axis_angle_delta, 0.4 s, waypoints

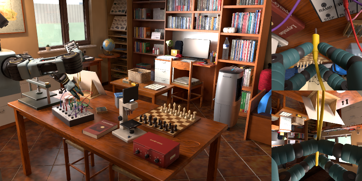R 548 -60 1232, 61 62 -49, -71 70 0, 0, tips 19 -4 109, 19 7 109, -19 7 129, -19 -7 129. L 545 -58 968, 52 -36 -77, 53 85 -3, 4, tips 19 8 131, 19 -12 131, -19 -5 130, -19 5 130. Base. Camera -435 -1494 1538, 70 64 -30, 67 -74 0

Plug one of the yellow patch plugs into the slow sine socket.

right position: -0.1 -0.1 -7.7; rotation: -0.61 0.68 0.42 0.3; gripper: 0.1; thumb: 0.0 1.4 -1.2; index: 0.0 -2.1 -2.2; middle: 0.0 -0.3 -0.1; ring: 0.0 0.4 -0.1
left position: 0.1 -0.2 -7.8; rotation: -0.44 -0.51 0.74 0.6; gripper: 0.0; thumb: 0.0 -1.5 -0.7; index: 0.0 2.4 -1.3; middle: 0.0 2.0 -1.2; ring: 0.0 -2.0 -1.2
base: 0.0 0.0 0.0
